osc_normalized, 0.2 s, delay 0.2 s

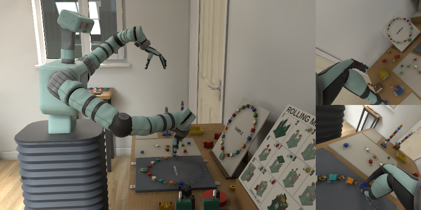R 516 -196 35, -17 -18 -97, 6 98 -19, 3, tips 13 29 104, 13 51 104, 6 38 53. L 457 135 392, 0 0 -100, -100 0 0, 81, tips 13 10 103, 18 -89 104, 3 -90 105. Base. Camera 352 -1386 567, 7 97 -24, 100 -8 -1

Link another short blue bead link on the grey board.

[0.000, 0.000, 0.000, 0.000, 0.000, 0.000, 1.00, 0.000, 0.012, -0.006, 0.003, -0.007, -0.003, 0.000, 0.000, 0.000, 0.000, 0.000, 0.000, 0.000, 0.000, 0.000, -1.00, 0.000, 0.000, 0.000, 0.000, 0.000, 0.000, 0.000, 0.000, 0.000, 0.000, 0.000, 0.000]
